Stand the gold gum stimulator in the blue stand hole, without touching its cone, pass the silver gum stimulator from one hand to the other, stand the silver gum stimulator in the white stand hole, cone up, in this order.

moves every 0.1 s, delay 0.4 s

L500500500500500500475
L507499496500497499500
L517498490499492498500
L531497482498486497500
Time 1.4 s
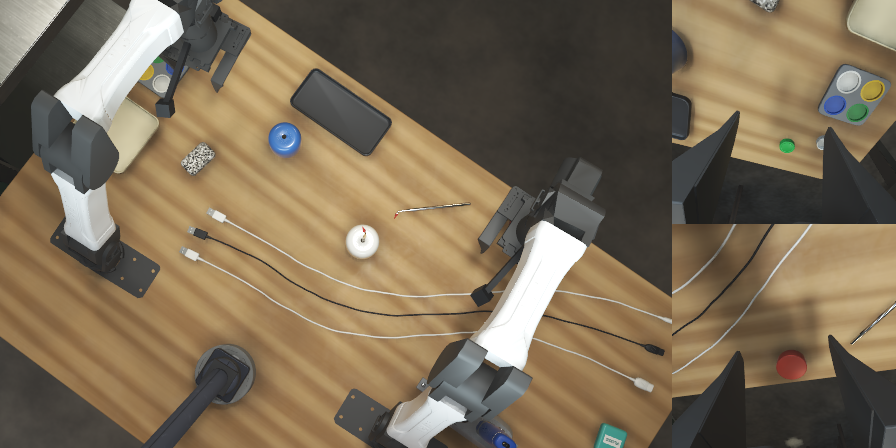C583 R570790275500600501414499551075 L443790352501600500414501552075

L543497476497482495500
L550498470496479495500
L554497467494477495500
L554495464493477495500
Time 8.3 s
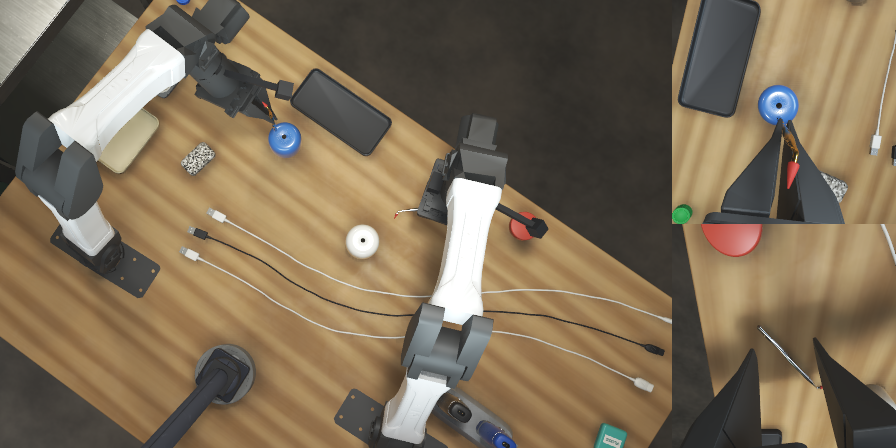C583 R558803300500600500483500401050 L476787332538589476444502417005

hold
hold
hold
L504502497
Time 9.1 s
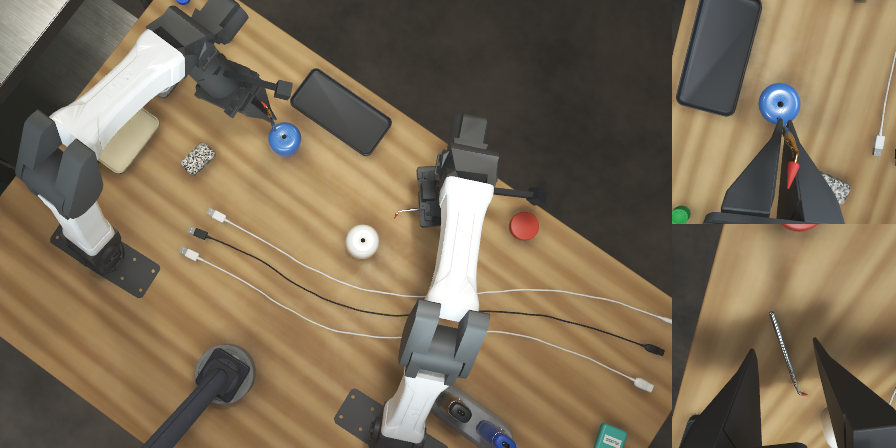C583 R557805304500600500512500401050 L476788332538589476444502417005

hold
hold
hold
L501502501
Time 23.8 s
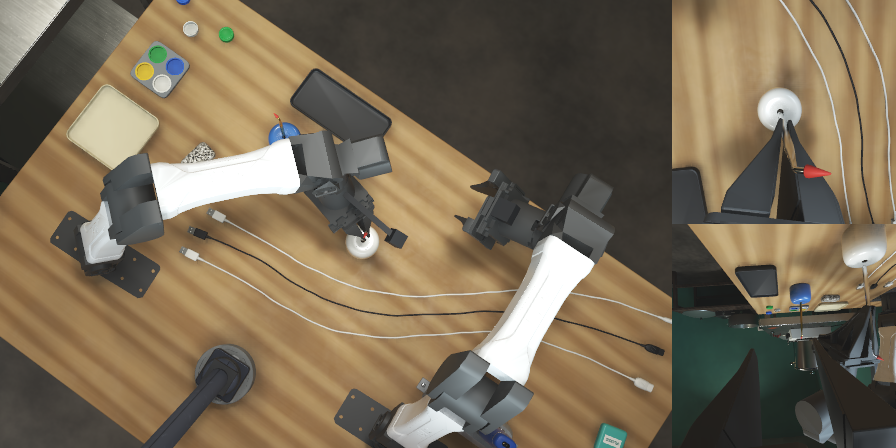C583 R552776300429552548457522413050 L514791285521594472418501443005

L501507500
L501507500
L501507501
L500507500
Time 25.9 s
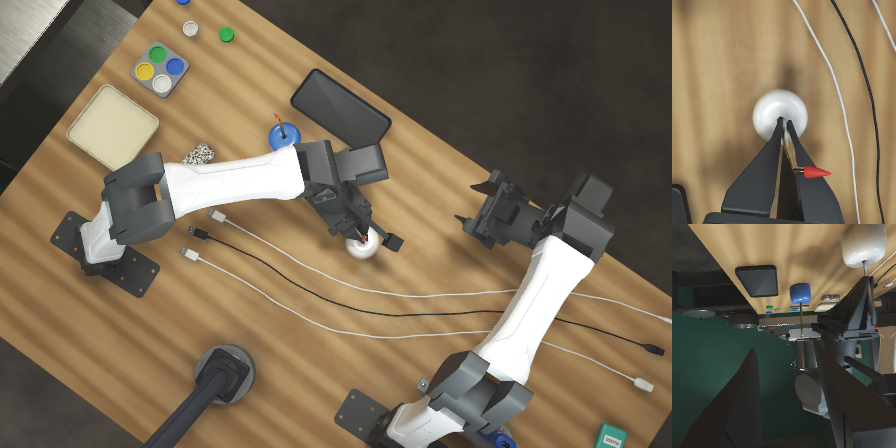C583 R552776300429552548457522413050 L513801285521594472418501442005

L493493513
L486483522
L483466526
L483453525
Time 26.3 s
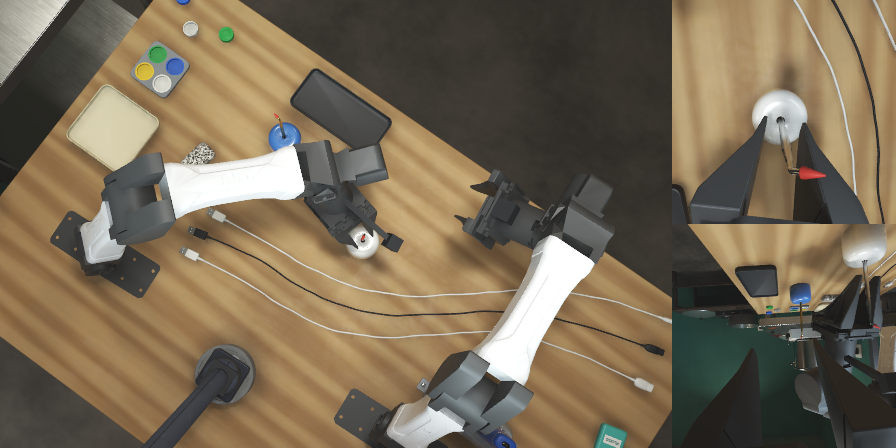C583 R552776300429552548457522413050 L513802285521594472418501442041

L485449521
L488453517500500500500
L491463510
L493474505
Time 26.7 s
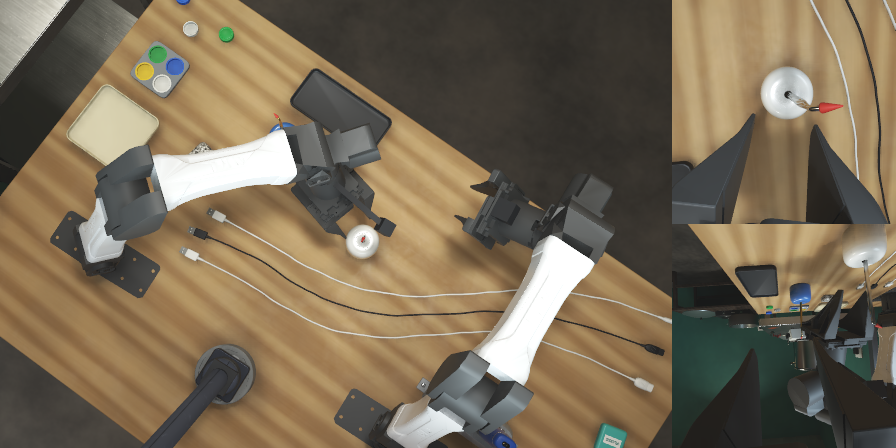C583 R552776300429552548457522413050 L509794293521594472418501442050

L496487502
hold
hold
hold
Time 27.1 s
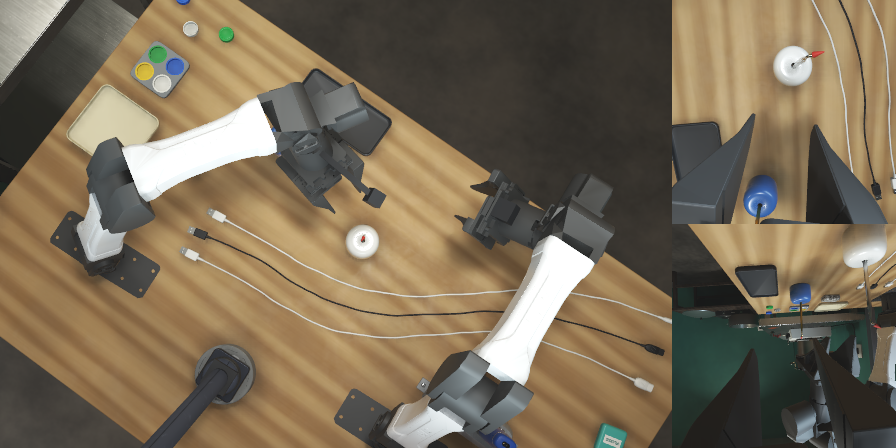C583 R552776300429552548457522413050 L505778299521594473419502442050

hold
hold
hold
hold
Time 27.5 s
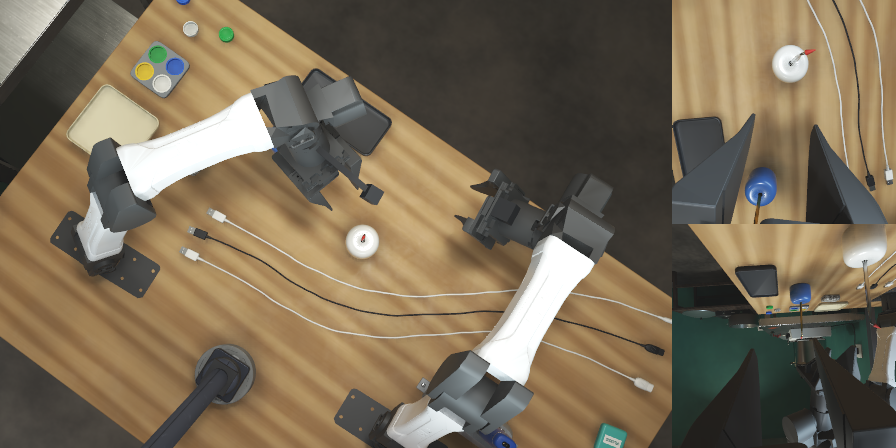C583 R552776300429552548457522413050 L504776299521594473419501442050

hold
hold
hold
hold
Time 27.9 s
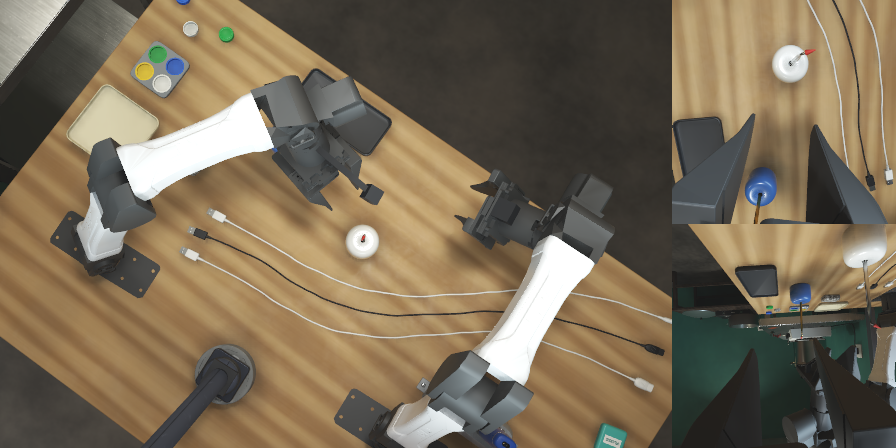C583 R552776300429552548457522413050 L504776299521594473419501442050

hold
hold
hold
hold
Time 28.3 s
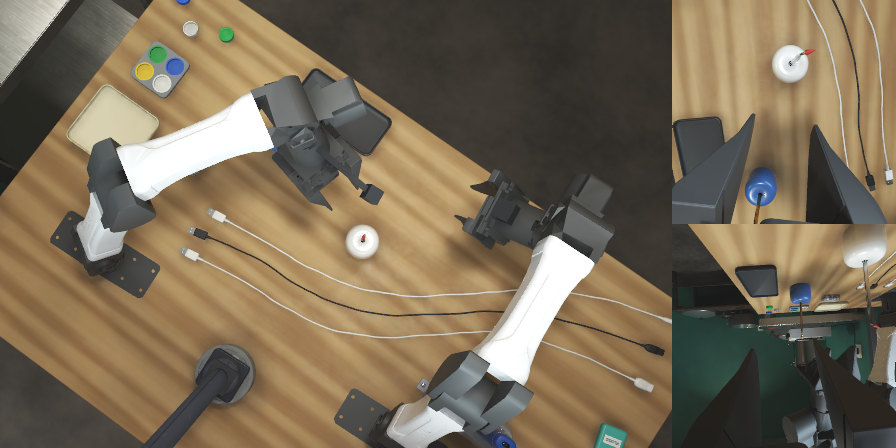C583 R552776300429552548457522413050 L504776299521594473419501442050

done
